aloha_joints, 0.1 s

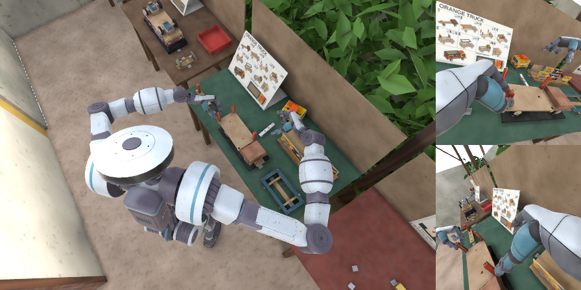R joints -2 68 11 110 107 -45 16, 567 -397 240, 0 76 -64, 100 0 1, 79, tips 21 -10 153, 22 125 154, 8 54 93. L joints 66 44 -75 104 97 -32 21, 587 -46 143, -41 -64 -65, -84 55 -1, 1, tips 21 -42 153, 24 -73 155, 9 -56 78. Torso joints 542. Base. Camera -184 -426 1574, 37 20 -91, 30 -95 -9
[1.156, 0.776, -1.309, 1.815, 1.701, -0.567, 0.363, 0.01, 0.021, -0.042, 0.153, 0.024, -0.073, 0.155, 0.009, -0.056, 0.078, -0.037, 1.180, 0.197, 1.920, 1.865, -0.782, 0.281, 0.67, 0.021, -0.010, 0.153, 0.022, 0.125, 0.154, 0.008, 0.054, 0.093, 0.542, 0.000, 0.000, 0.000]

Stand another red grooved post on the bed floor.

[1.157, 0.776, -1.311, 1.812, 1.704, -0.564, 0.359, 0.00, 0.021, -0.041, 0.153, 0.024, -0.074, 0.155, 0.009, -0.056, 0.078, -0.038, 1.180, 0.198, 1.921, 1.865, -0.782, 0.282, 0.67, 0.021, -0.010, 0.153, 0.022, 0.126, 0.154, 0.009, 0.054, 0.093, 0.542, 0.000, 0.000, 0.000]
